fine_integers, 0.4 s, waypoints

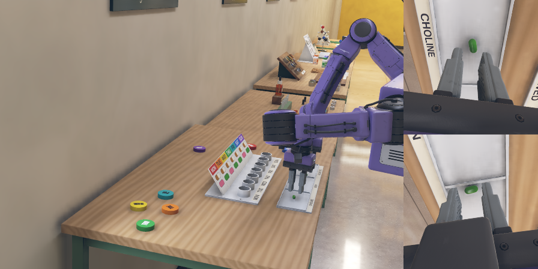R 402 -168 30, 0 0 -100, 98 21 0, 30. L 362 56 30, 0 0 -100, 100 4 0, 23. Base. Camera -116 1664 660, 45 -85 -27, -87 -48 6
40202,-16780,3005,-19762,-24421,8,2974,36242,5554,3009,21714,22673,-16,2321,0,0,0

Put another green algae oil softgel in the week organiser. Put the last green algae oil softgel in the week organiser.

40472,-17946,1143,-19814,-24394,-22,2974,36221,6730,1225,21680,22710,-24,2321,-11,0,-8
